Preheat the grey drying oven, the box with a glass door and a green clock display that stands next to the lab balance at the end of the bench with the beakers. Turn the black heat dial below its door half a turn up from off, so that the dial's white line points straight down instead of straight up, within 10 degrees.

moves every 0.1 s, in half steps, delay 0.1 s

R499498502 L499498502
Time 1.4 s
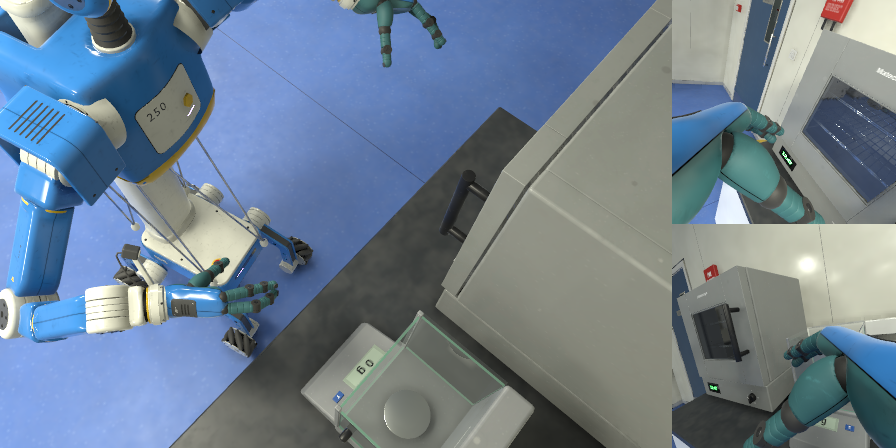C564 R465720334564547561577466446096t515488623i521606624m504606625e353760331 L538690432540550423414492450096t515512623i521394624m504394625e503706528

B500500495
B498498483
B496497467
B495495452
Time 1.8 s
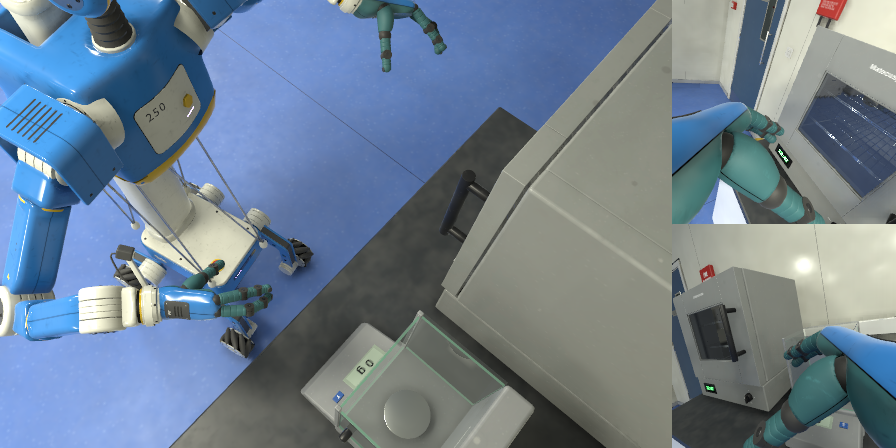C564 R461720332566547559575466444096t515488623i521606624m504606625e350760331 L538690427537550422412492453096t515512623i521394624m504394625e505706525

B494495440
B493494432
L494496498 B493494430
R496496502 B493494434
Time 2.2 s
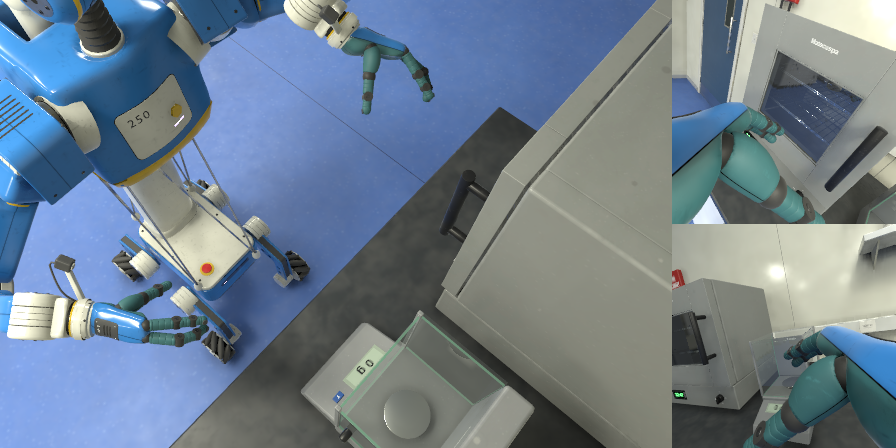C564 R431720318577547544562466429096t515488623i521606624m504606625e321760342 L526690396520550416404492472096t515512623i521394624m504394625e515706497

B494495442
B495496453
B497497469
B498498485
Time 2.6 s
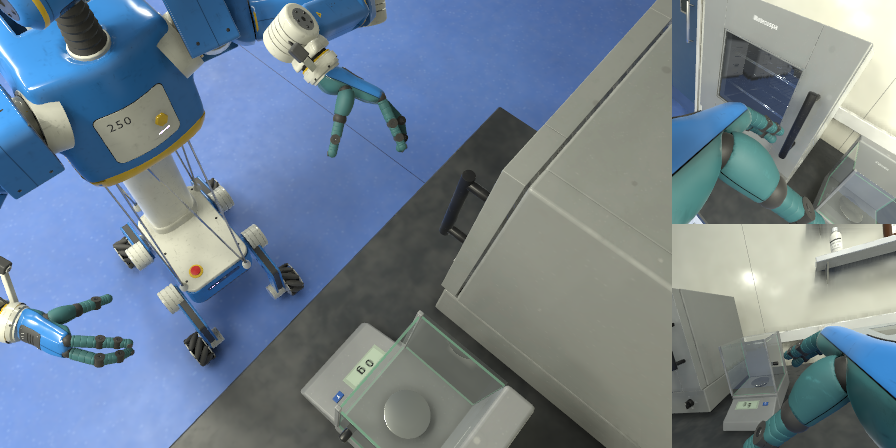C564 R410720313582546534552466422096t515488623i521606624m504606625e307760351 L515689378509550414401492485096t515512623i521394624m504394625e517706481

hold
hold
hold
hold
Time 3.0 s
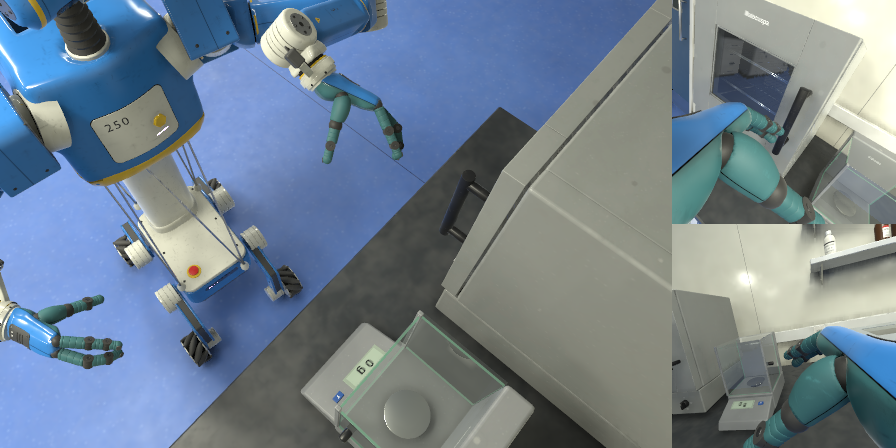C564 R408720313582547533551466421096t515488623i521606624m504606625e303760353 L514690376508550414401492487096t515512623i521394624m504394625e518706478

hold
hold
L503508502495496506500t500498501i500502501m500501500
L509522504491494513500t500493502i500504501m500503500
L517538507486490522500t500497501i500502501m500501500
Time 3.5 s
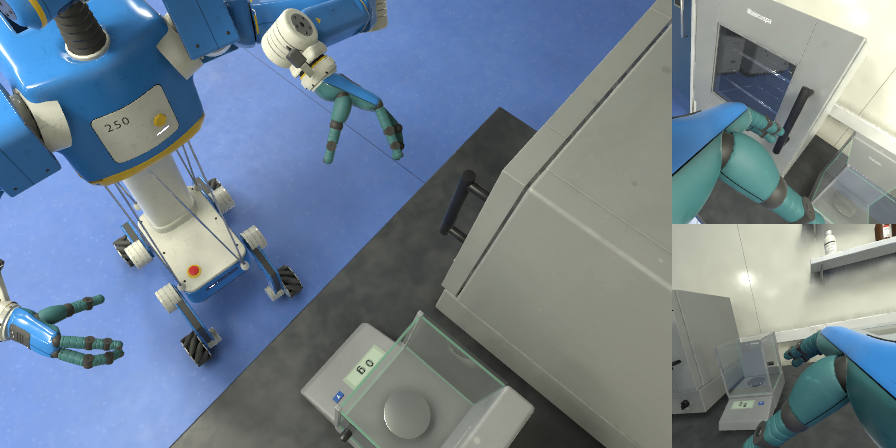C564 R408720313582547533551466421096t515488623i521606624m504606625e304760353 L514691376508549413402489485096t515511623i521395625m504394625e518706478

L522548511481486529500t500490502i500507502m500506500
L523556509478482533500t500498500i500502500m500501500
L523558509476482532500t500495501i500504501m500502500
L524556508476484532500t500501500i500499500m500501500
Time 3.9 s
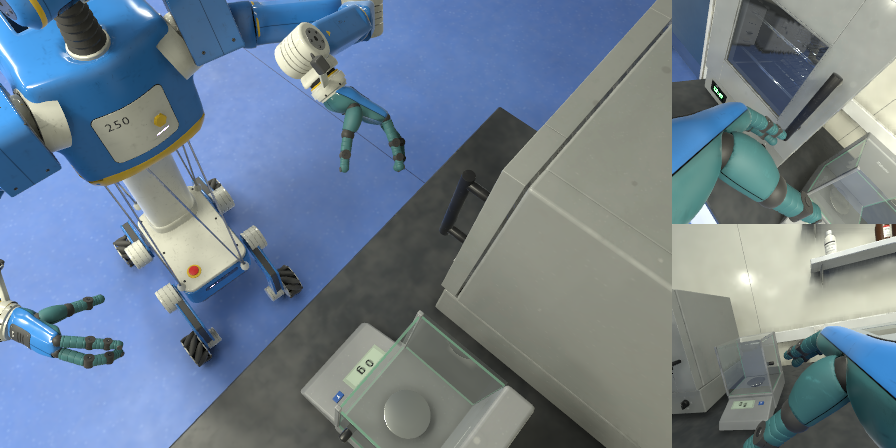C564 R409720313582547533551466421096t515488623i521606624m504606625e304760353 L519700377508539408408468479089t515503625i521401626m504398625e517714482

L524556508478484533500t500495501i500503501m500504500
L522554507479484532500t500501500i500500499m500501500e483578503
L522556507479482532500t500493501i500505501m500502501e476602485
L522558507478482533500t500501499i500501499m500503500e466620472
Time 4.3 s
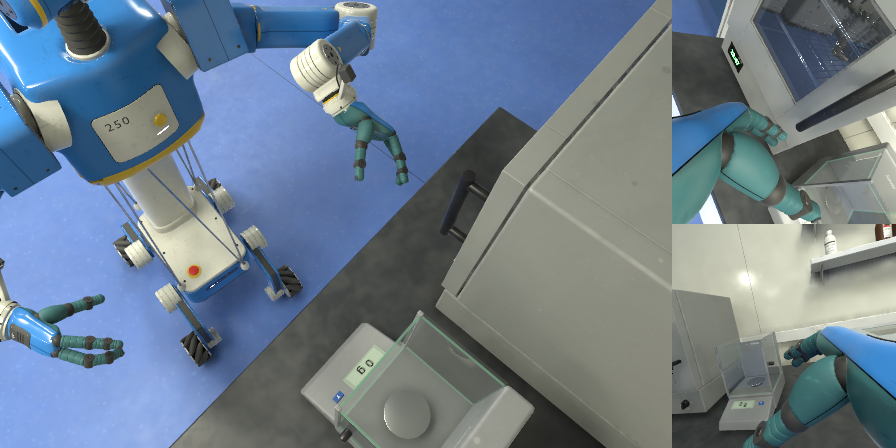C564 R409719313582547533551466421096t515488623i521606624m504606625e304760353 L523711378510527404419446476086t515502626i521403626m504400625e514727485

L522558507478482533500t500497500i500501500e455624467
L524556505478484533500t500503499i500500499m500503500e447620461
L524554505479482532500t500501500i500499500m500501500e439616458
L524554505479482532500t500491501i500506501m500504500e431606452
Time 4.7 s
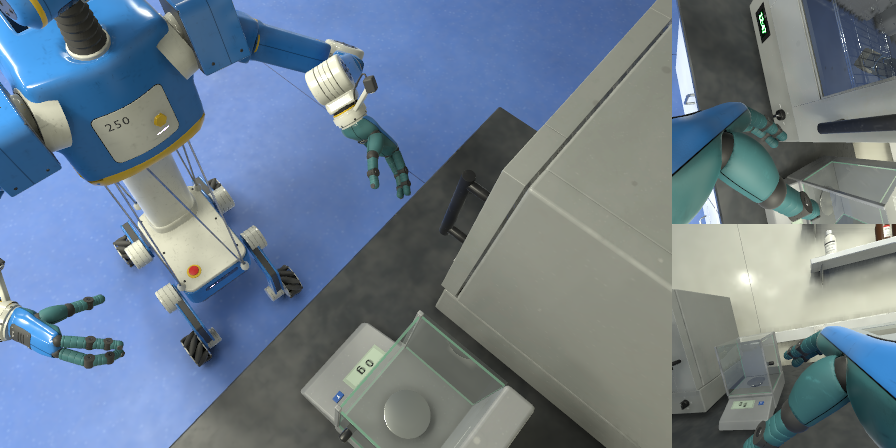C564 R409720313582547533551466421096t515488623i521606624m504606625e304760353 L529722379516516403437426477082t515500625i521404626m504404625e506750479

L522554504476482532500t500499499i500503500m500505500e423598446
L523556502476482532500t500501499i500501499e419588445
L523556502478482533500t500503499i500499499m500504500e424572449
L523554502479482532500t500499499i500502499e423558446
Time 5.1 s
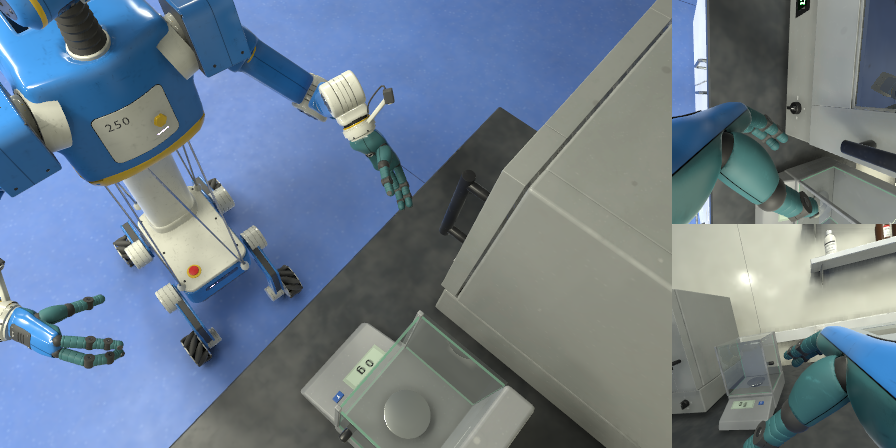C564 R409720313582547533551466421096t515488623i521606624m504606625e304760353 L534733379525505403458411484076t515499625i521407626m504408626e491770470

L523554502479482532500i500504500m500503500e421550442
L524554501476484532500t500497500i500504500e425542443
L526552499476484532500t500497500m500502500e429532441
L524554498478482533500t500488500i500508500m500505499e442522450
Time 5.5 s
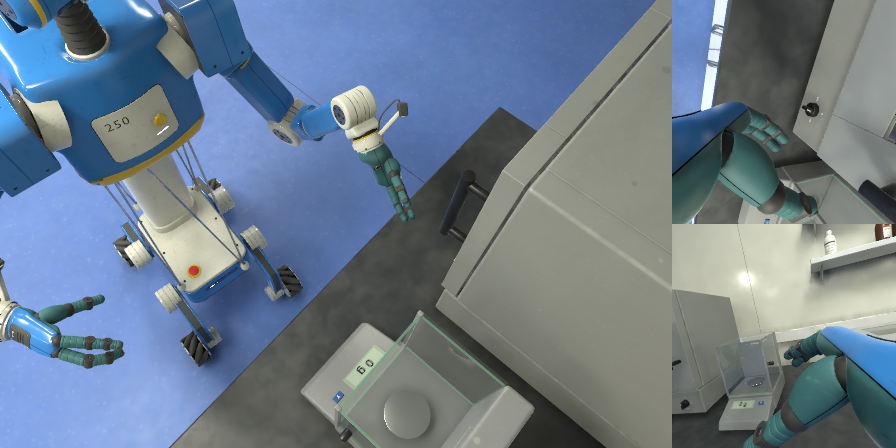C564 R408720313582547533551466421096t515488623i521606624m504606625e304760353 L539744379535498407480402494070t516496624i521411626m504411626e476780459

L524552498479482532500t500496500i500504500m500504500e453514463
L527552497479482532500i500501500m500501500
L527550497478482533500t500494500i500504500m500504500
L526550495478484533500t500498500i500502500m500501500
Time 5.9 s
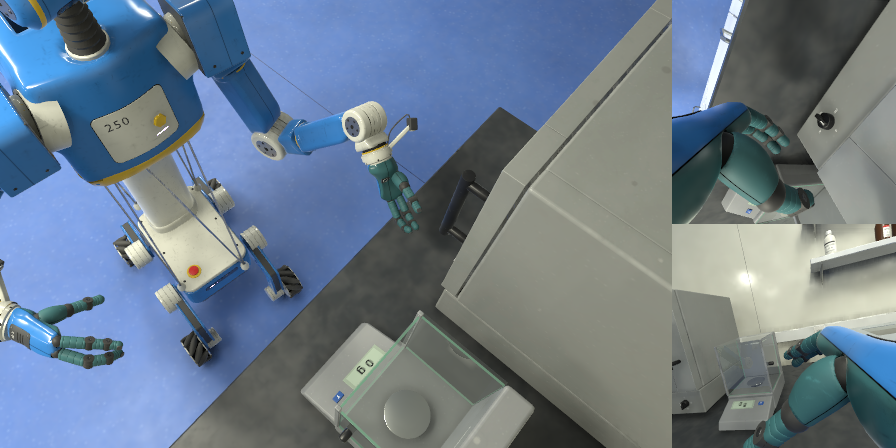C564 R408720313582547533551466421096t515488623i521606624m504606625e304760353 L545754378547494412502400508061t515491625i521415626m504415625e466784451

L528550493478484533500t500492500i500505500m500503500
L530550490478482533500t500498500i500502500
L530548490478482533500t500492499i500506499m500504499
L529544487479484532500t500503500i500499500m500501500
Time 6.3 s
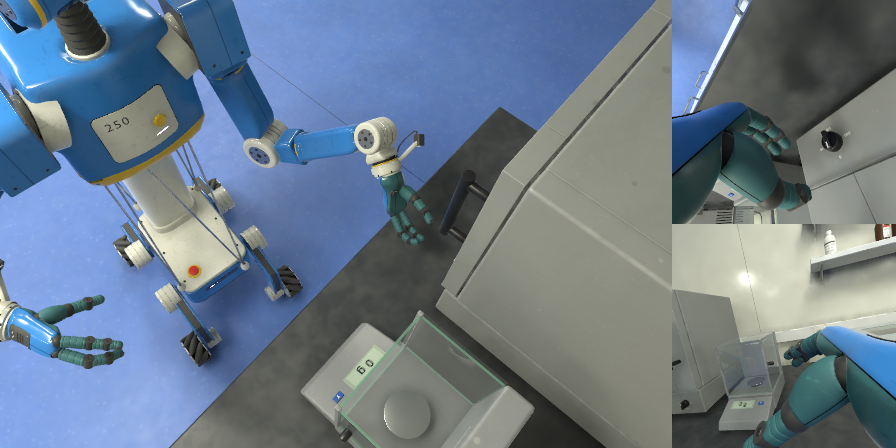C564 R408720313582547533551466421096t515488623i521606624m504606625e304760353 L551764376558493419522405524051t516484625i521420626m504418625e462784446

L532542484479484532500
L530536483481484529500
L525528483482486524500i500499500
L518518486487490518500
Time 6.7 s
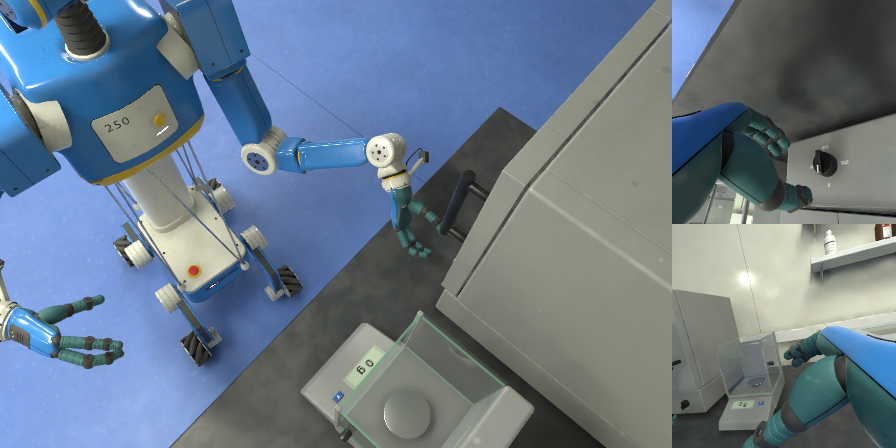C564 R408720313582547533551466421096t515488623i521606624m504606625e304760353 L557773373567496426538416539053t515487625i521419626m504419625e461782440

L513510489491494513500e502490477
L508504496
hold
hold
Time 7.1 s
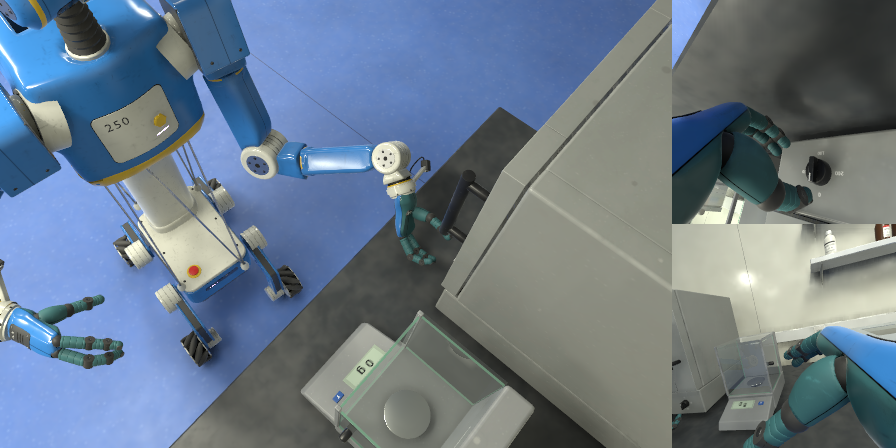C564 R408720313582547533551466421096t515488623i521606624m504606625e304760353 L559775371570497429542421545054t515487625i521419625m504419625e461781436

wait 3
L499496504
hold
hold
L499496502
hold
hold
L516502489493498510500t500499500i500501500m500501500e510488480
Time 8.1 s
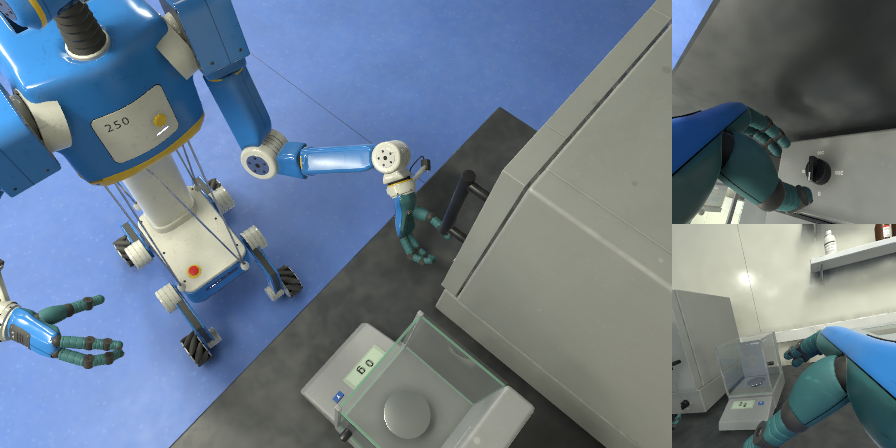C564 R408720313582546533551466421096t515488623i521606624m504606625e304760353 L559775371570497429542421545054t515487625i521419625m504419625e461781436

L531508475484496518500i500501500m499500500e522476464
L539508464479496525500t500494500i500504500m500502500e529466454
L538506466478496526500t500496500i500505500m500505500e532464454
L533500472479496525500t500496500e526464457
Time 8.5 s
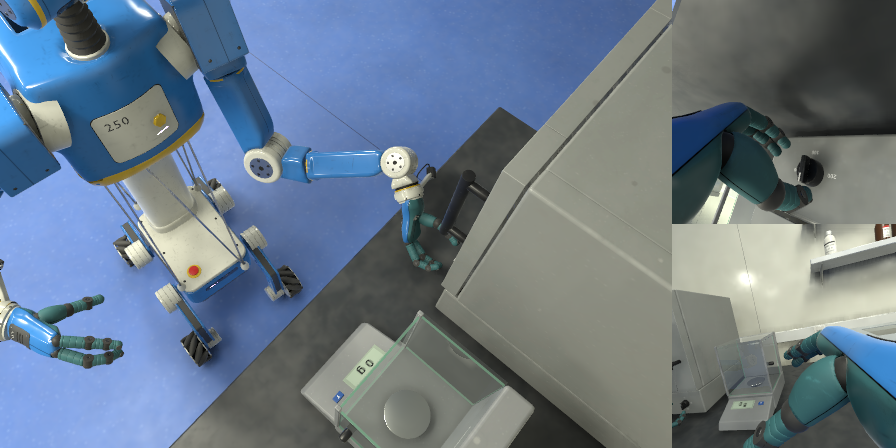C564 R408720313582546533551466421096t515488623i521606624m504606625e304760353 L564776367572498430549430552051t516486625i521420626m504419625e464777430

L525500479481496523500t500497500m500501500e522468464
L515496486485498517500t500487498i500508499m500503500e515476473
L509496492490500510500t500497500i500503500m500501500e509484482
Lt500489498i500509499m500506499
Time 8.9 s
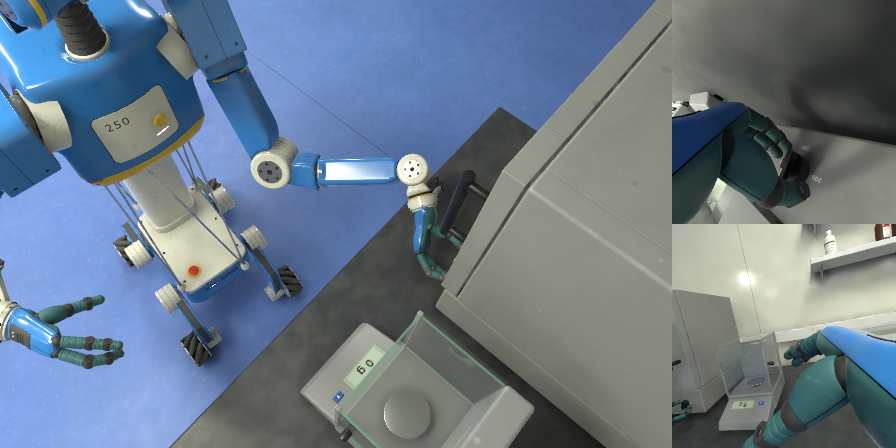C564 R408720313582547533551466421096t515488623i521606624m504606625e303760353 L569777362573500432557445561040t516479624i521425625m504423625e469771423

L500498500499500502500t499505500i500498500m500502500
hold
Lt500503500i500499500m500504500
Lt500501500i500499500m500504500
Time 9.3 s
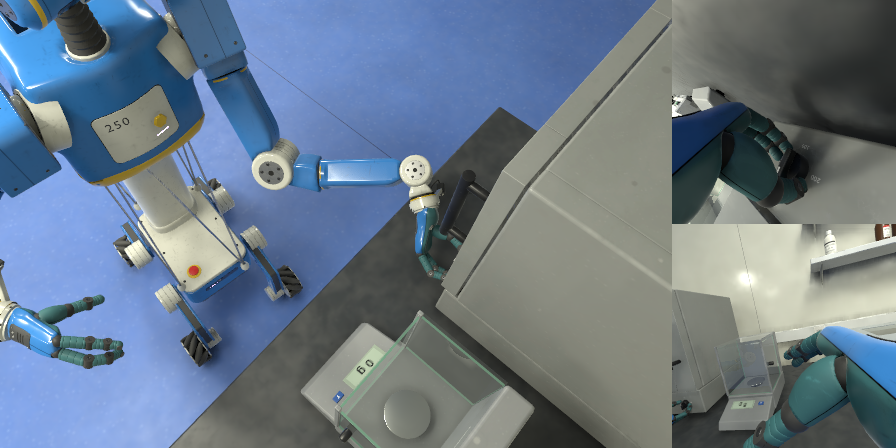C564 R408720313582547533551466421096t515488623i521606624m504606625e303760353 L570777361573500432558447562036t515478624i521428625m504427625e469770422

Lt500501500m500504500
Lt500496500i500502500m500501500
Lt501484497i500510498m500503499
Lt500496500i500504500m500502500
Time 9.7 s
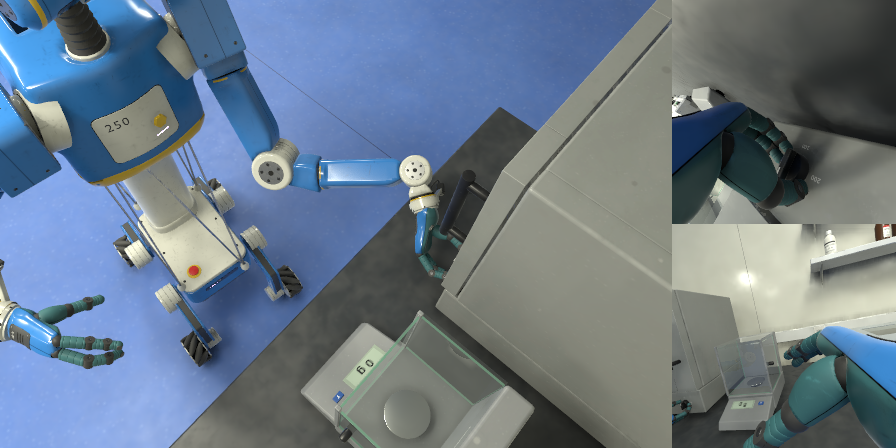C564 R408720313582547533551466421096t515488623i521606624m504606625e303760353 L570777361573500432558447562033t515478624i521428625m504431625e469770422

Lt500502500i500499500m500499500
Lt501491498i500506499m500503499
Lt502479495i499513497m500506498
Lt503472491i499517495m500509497
Lt503475492
Lt503476493m500509498
Lt502479494i500514496m501508498
Lt502481494i500513497m501507498
Lt502483495i499511497m501506498
Lt502486497i499508498m500504499
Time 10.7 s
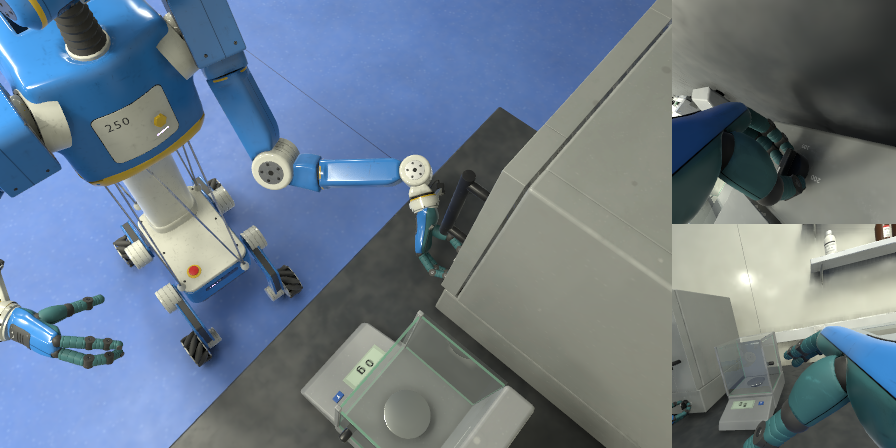C564 R408720313582547533551466421096t515488623i521606624m504606625e304760353 L570777361573500432558447562027t515474624i521432625m504433625e469770422

L500498503506500492500t501488497e500506510
L500498503513502482500i500507499e499508514
L500498503524502471500t501489498
L500498503534504461500
L502498504545506449500i499507498m500504499
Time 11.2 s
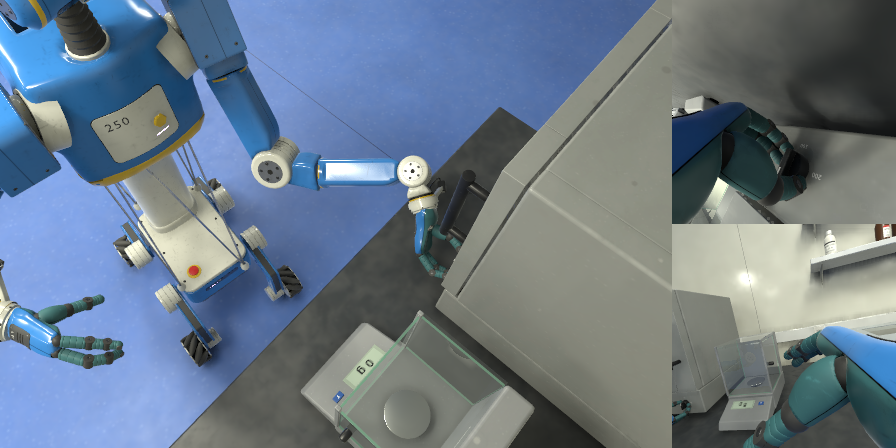C564 R408720313582546533551466421096t515488623i521606624m504606625e303760353 L570777362572499431553437557027t516474624i521431625m504433625e469771424

L503498502553510442500t500490498m500503499
L502496504558510438500i499506499e503518532
L502496504559512439500t500491498i500505499
L502496504562512439500
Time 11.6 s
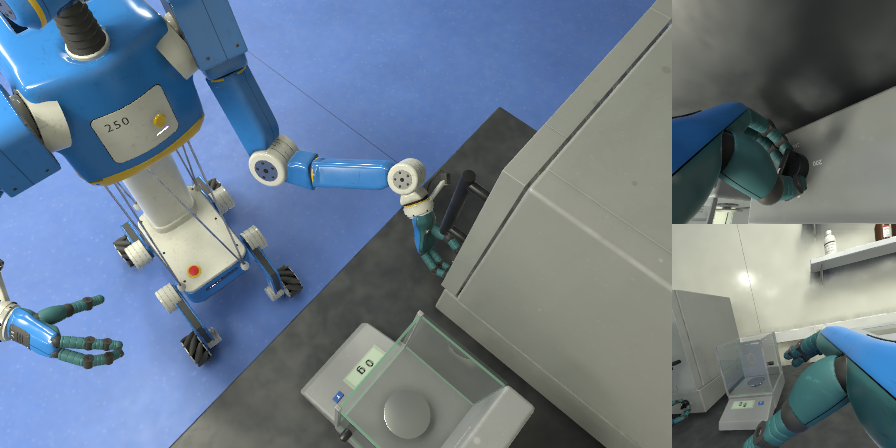C564 R408720313582546533551466421096t515488623i521606624m504606625e304760353 L570777362567497426525407527028t516475624i521431625m504433625e468774428

L502496504563512442500
L500496503564512443500e508510526
L500494503564512443500
L500494503565512446500
